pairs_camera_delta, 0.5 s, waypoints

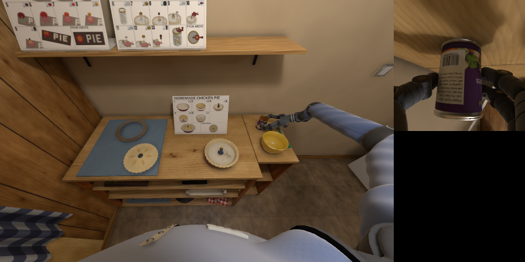R 539 -68 1084, -78 13 61, -36 70 -61, 59, tips 0 -41 176, 15 41 178, -15 41 178. Base. Head 0 49. Camera 835, -1 -66 -75

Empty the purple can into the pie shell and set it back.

position x=+0 y=-6 z=-7 rotation rx=+0.0 ry=+0.0 rz=+0.1 grip=-15 thumb thumb_x=+0 thumb_y=+21 thumb_z=-6 index index_x=+0 index_y=-17 index_z=-3 middle middle_x=+0 middle_y=-17 middle_z=-4 | base forward=+0 left=+0 turn_left=+0.0 | head pan=+0.0 tilt=-0.1
